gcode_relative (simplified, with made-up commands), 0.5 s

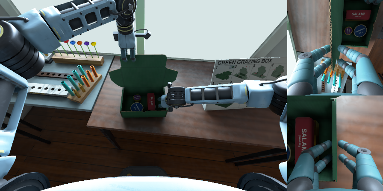R 481 -127 67, 43 1 -90, 1 -100 0, 11, tips 18 -13 131, 19 14 131, -19 16 131, -19 -13 132. L 587 65 302, 16 0 -99, -99 -1 -16, 12, tips 19 13 131, 19 -15 131, -19 -16 131, -19 14 131. Base. Head 0 54. Camera 128 0 633, 58 0 -81, 0 -100 0

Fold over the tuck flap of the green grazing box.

T1 G91 G1 X-0.2 Y0.3 Z-0.7 A0.0 B0.0 C0.0 S2.6
T1 M100 (thumb) 0.0 1.4 -0.7
T1 M100 (index) 0.0 -5.9 -1.6
T1 M100 (middle) 0.0 -7.1 -1.8
T1 M100 (ring) 0.0 2.5 -2.0
T2 G91 G1 X-0.5 Y-0.5 Z0.0 A0.0 B0.0 C0.0 S0.0
T2 M100 (thumb) 0.0 -6.3 0.1
T2 M100 (index) 0.0 7.4 0.1
T2 M100 (middle) 0.0 6.2 0.0
T2 M100 (ring) 0.0 -7.3 0.0
